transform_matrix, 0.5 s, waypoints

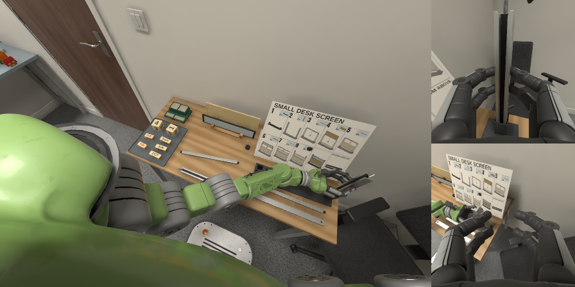R 445 -506 1104, 68 36 -64, 47 -88 0, 37, tips 18 -27 146, 18 26 147, -18 26 147, -18 -26 147. L 485 -366 911, 23 -97 1, -97 -23 0, 19, tips 19 17 146, 18 -18 146, -18 -18 146, -18 17 146. Base. Camera 96 24 1540, 49 21 -85, 40 -92 0
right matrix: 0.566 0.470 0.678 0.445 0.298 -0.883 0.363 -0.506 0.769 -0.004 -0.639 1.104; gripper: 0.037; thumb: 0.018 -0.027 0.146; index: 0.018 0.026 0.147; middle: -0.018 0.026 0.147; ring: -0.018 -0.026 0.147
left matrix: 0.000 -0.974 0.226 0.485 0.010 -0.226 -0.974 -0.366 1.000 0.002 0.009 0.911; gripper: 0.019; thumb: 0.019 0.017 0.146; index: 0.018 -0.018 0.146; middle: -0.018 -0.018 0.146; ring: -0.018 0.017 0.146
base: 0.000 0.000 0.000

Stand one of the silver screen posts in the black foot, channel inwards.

right matrix: 0.565 0.470 0.678 0.445 0.298 -0.883 0.363 -0.506 0.769 -0.003 -0.639 1.104; gripper: 0.038
left matrix: 0.001 -0.974 0.226 0.485 0.008 -0.226 -0.974 -0.366 1.000 0.003 0.008 0.910; gripper: 0.027; thumb: 0.019 0.023 0.146; index: 0.018 -0.022 0.146; middle: -0.018 -0.022 0.146; ring: -0.018 0.023 0.146
